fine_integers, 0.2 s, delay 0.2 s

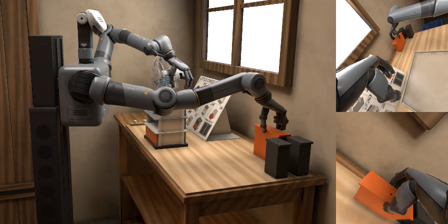R 814 -155 890, 0 -1 -100, 96 28 0, 48, tips 17 14 123, 26 78 125, 6 79 125, -13 40 64. L 460 171 1018, 0 0 -100, -91 42 0, 50, tips 17 -13 123, 27 -80 124, 6 -80 124, -13 -40 67. Base. Camera 341 -1563 1262, 4 98 -21, 100 -3 1
81363,-15498,89007,18798,25106,-53,4821,1687,1372,12336,2641,7832,12458,560,7853,12456,-1316,4024,6429,46020,17055,101843,16856,-26488,-23,5036,1711,-1318,12341,2660,-8018,12413,560,-7990,12438,-1312,-4043,6681,0,0,0

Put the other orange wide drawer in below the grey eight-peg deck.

81384,-15513,92758,18799,25102,-50,3321,1796,3102,12139,2542,6847,12365,560,6864,12262,-1320,4026,5951,46030,17056,101839,16857,-26488,-25,5054,1798,-1383,12317,2652,-8032,12414,560,-8040,12437,-1329,-4040,6690,0,0,1
